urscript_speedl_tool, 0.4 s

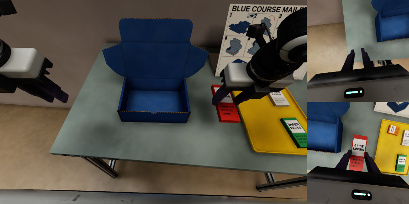R 230 362 268, 2 97 25, 100 -1 -5, 54. L -264 304 238, 1 97 26, 100 0 -2, 28. Base. Head 2 54. Camera 496, 0 81 59, 100 0 0

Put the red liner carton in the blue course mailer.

speedl(in_tool([0.034, -0.252, 0.006, 0.00, 0.01, -0.01]), a=5) # right
rq_move(167) # right
speedl(in_tool([0.000, 0.000, 0.000, 0.00, 0.00, 0.00]), a=5) # left
rq_move(200) # left
set_base([0.000, 0.000, 0.000])
set_head([0.00, 0.00])
